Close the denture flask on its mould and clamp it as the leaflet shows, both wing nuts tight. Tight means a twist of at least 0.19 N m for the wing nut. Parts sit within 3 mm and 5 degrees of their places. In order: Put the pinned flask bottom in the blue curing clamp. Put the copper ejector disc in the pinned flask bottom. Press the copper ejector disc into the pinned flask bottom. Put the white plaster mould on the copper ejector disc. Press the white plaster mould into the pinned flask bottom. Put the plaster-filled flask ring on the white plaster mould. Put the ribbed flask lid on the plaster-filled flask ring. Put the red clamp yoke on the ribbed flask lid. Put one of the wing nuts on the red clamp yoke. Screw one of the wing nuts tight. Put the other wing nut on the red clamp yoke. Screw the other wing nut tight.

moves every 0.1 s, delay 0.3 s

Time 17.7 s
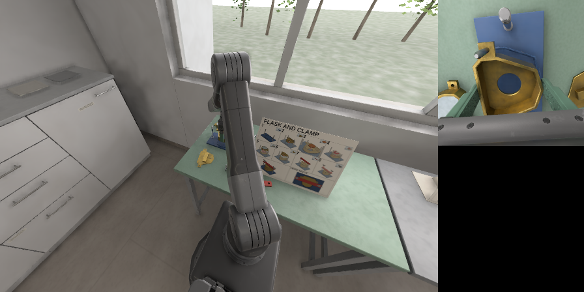C547 R510666423500600500457500410095e508542358

hold
hold
hold
R501496498
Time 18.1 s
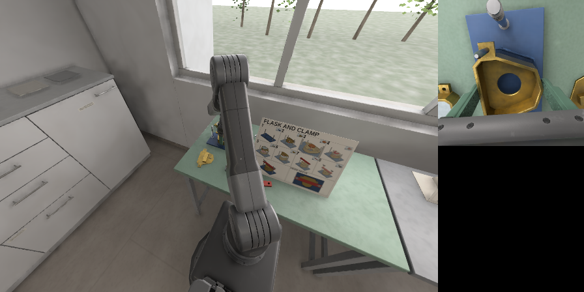C547 R510668423500600500457500410095e507542359

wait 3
R501498499
R501500498
R501502498501500499500
R501503498
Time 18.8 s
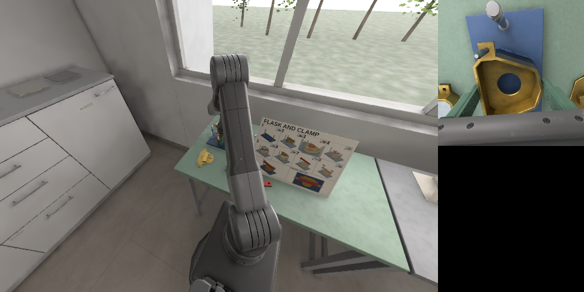C547 R510668423500600500457500410095e508542359

R501503499
R501503499
R501502499
R501502498
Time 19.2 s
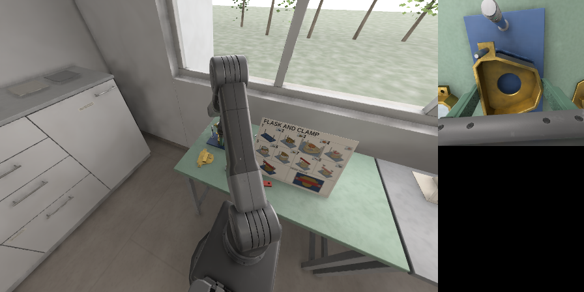C547 R511671423501600501457501410095e507543360

hold
hold
R500497499
hold
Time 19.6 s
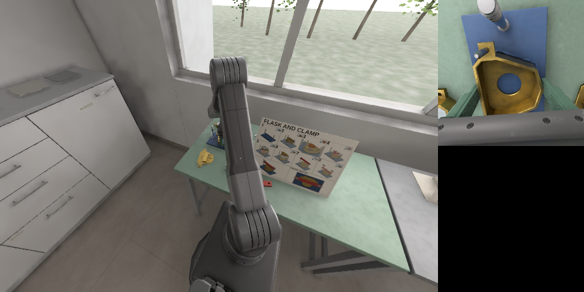C547 R511672422500600500457500410095e507544360

hold
R501497499
hold
R501499499500500500514
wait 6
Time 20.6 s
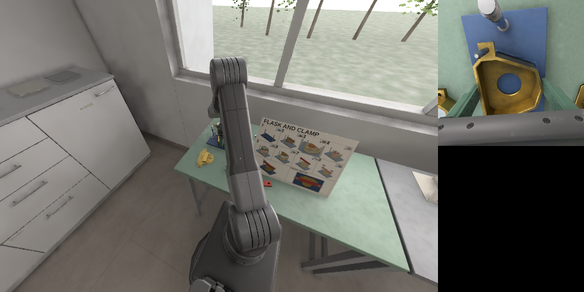C547 R511672423500600500457500410105e507544361

hold
R500488499
R502477501501502500500
R511471511504511501500
R521474522507522503494
R528481531510530504500
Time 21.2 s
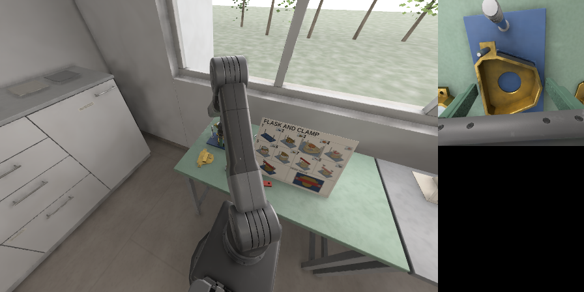C547 R511668423501600501456501410109e508542358

R530488534512534505481
R530494534511536506500
R530497533509536507487
R530499532503537507500
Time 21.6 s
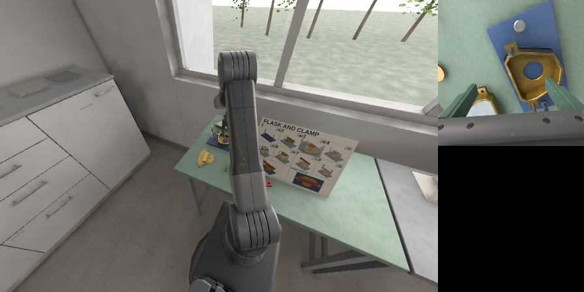C547 R521660435498599514424508436090e515540358

R530501530497537506491
R531505528492536505500
R531507527488535504500
R530511526488532503500
